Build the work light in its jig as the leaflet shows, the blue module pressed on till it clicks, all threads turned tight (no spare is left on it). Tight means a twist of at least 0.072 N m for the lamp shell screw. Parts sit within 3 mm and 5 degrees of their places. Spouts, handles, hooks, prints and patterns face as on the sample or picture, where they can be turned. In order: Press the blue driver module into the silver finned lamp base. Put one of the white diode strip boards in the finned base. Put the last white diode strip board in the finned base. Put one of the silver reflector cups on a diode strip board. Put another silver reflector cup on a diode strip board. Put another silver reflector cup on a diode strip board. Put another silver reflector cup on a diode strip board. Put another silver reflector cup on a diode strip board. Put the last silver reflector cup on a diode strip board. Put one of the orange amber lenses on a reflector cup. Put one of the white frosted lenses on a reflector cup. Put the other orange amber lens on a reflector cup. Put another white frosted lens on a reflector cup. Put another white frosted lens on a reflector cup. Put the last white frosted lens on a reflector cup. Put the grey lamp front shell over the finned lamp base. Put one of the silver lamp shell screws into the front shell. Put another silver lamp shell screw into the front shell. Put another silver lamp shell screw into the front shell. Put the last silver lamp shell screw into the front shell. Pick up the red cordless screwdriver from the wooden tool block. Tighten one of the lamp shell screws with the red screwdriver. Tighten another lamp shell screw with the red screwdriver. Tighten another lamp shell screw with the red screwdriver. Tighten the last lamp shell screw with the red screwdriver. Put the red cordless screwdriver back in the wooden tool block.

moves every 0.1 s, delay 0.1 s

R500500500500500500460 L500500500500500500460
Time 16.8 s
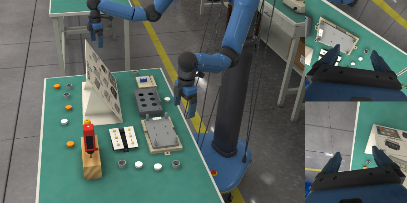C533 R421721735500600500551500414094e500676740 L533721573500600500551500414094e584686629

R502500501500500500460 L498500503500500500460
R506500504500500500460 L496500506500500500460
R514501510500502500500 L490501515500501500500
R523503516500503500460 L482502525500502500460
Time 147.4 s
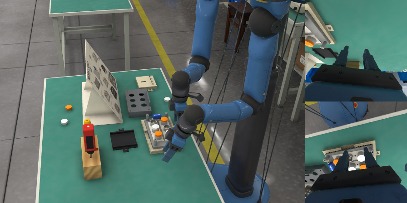C533 R526749590500600500511500401046e559710661 L507749539458591506485500401046e598712573

B503501420
B503501420
B504501419
B504501418
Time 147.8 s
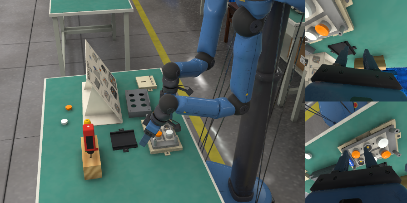C533 R518749608500600500486500401046e567710669 L486749564461591517461500408046e583712575

B504501419
B503501421
B503501423
B503501425
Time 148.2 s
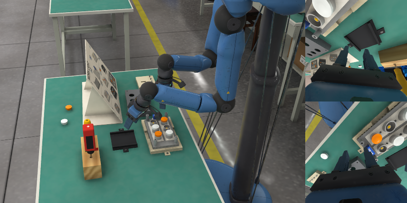C533 R514749629501600500462500407046e577710675 L472749593466591526439500420046e569712580

B503501428
B503501432
B503501437
B503501442
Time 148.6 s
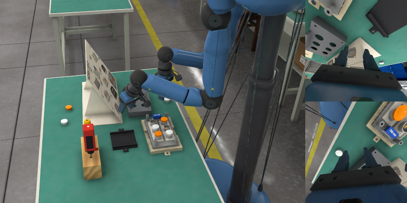C533 R515749647500600500443500418046e586710678 L467749621473591532424500436046e558712587

B502501448
B502500453
B502500459
B501500466
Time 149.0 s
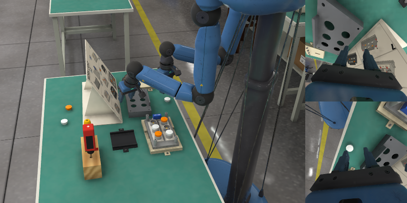C533 R518749659501600500431500428046e593710679 L466749642478591536414500448046e551712593

B501501473
B501501480
B501500487
B500500494
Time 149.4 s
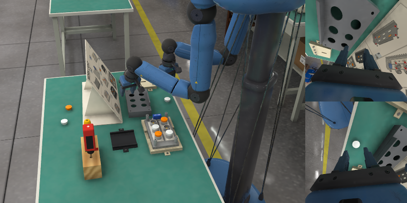C533 R520749665500600500425500434046e596710679 L467749652481591538411500455046e549712596

hold
hold
hold
R500502500 L500499495
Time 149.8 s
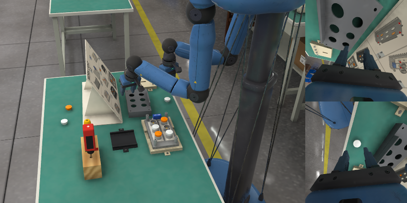C533 R520749666500600500425500434046e596710679 L467749652481591538410500456046e549712596

R500505501 L500499489
R500510501 L499497478
R501514501 L498496466
R501515500 L498495457
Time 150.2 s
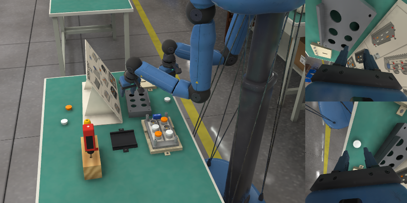C533 R520752666501600500425500434046e597710679 L467748645481590538410500456046e552711595

R500514500 L497494453
R500510500 L495494452
R500504500500501501500 L493493452
R500501500 L491493452
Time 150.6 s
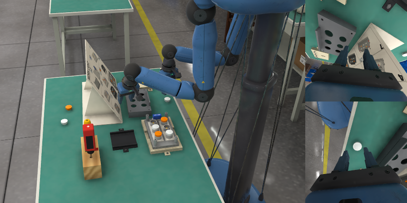C533 R520757666500600500425500434046e598711680 L466745624481590539410500456046e554711598

R500500500500500500500 L489493453
L486492453
L481490454
L474489458
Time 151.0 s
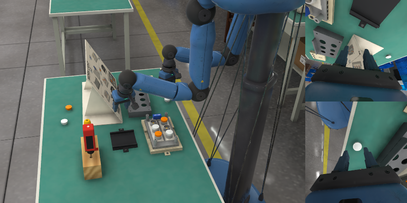C533 R520757666500600500425500434046e598711680 L460742603481590539410500456046e544712598

L467488462
L459487473
L453486484
L451488498
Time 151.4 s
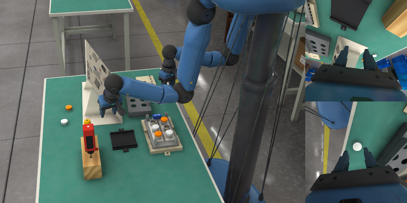C533 R520757666500600500425500434046e598711680 L445736589481590539410500456046e524709591

L450490509
L452491517
L454493523
L456496528
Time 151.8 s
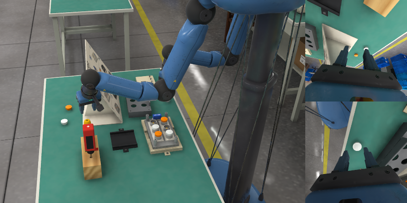C533 R520757666500600500425500434046e598711680 L423732593482591538410501456046e505702589

L458498531
L460504532
L462511533
L467522530
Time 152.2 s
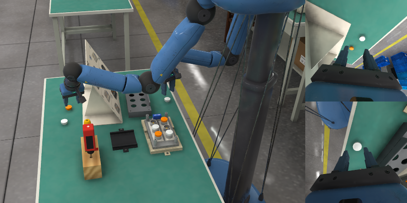C533 R520757666500600500425500434046e598711680 L404733607482591538410501456046e491694593

L473532526
L482539518
L490540511
L497535505
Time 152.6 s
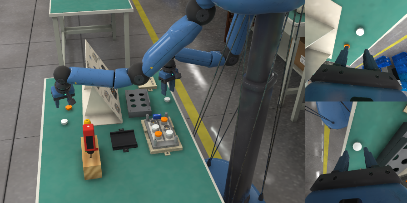C533 R520757666500600500425500434046e598711680 L393748617482591538410501456046e483688596

L500526501
L501515500
L500507500
hold
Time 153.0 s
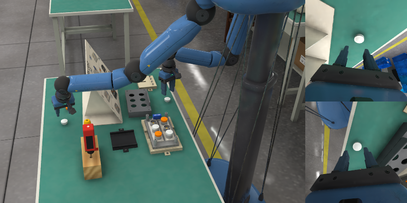C533 R520757666500600500425500434046e598711680 L393757617481590538410500456046e482687597

hold
hold
R500504498 L501503497
R500509497 L501508495
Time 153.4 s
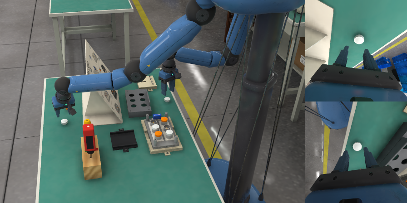C533 R520758666500600500424500434046e598711680 L393758617481591538410500456046e482687596

R499517497500499500500 L501516493
R499523497 L500521493
R500519498500499500500 L500518496499500500500
R500511500 L500511499
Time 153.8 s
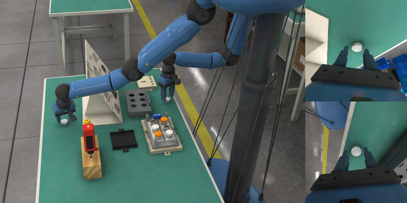C533 R520766664500600500425500433046e598711679 L393766614481591538410500456046e478683595

R500505500 L501505500
hold
hold
R501500500500500500483 L500499500500499500483
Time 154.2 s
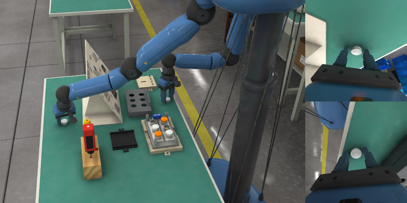C533 R520768664500600500426500433046e598711679 L393767615481591538410500456046e478683595

R500500500 L500500500
L500500500500500500500
hold
hold
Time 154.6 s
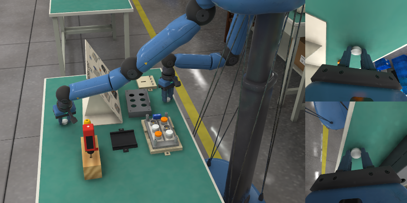C533 R520768665500600500426500433031e598711679 L393767614481591537411500455031e478683595

L500499500500500500496
R501499500500500500497
R500494500 L500495500
R500489500 L500488500
R501483500500499501500 L500481500
R503479499500497500500 L501475499
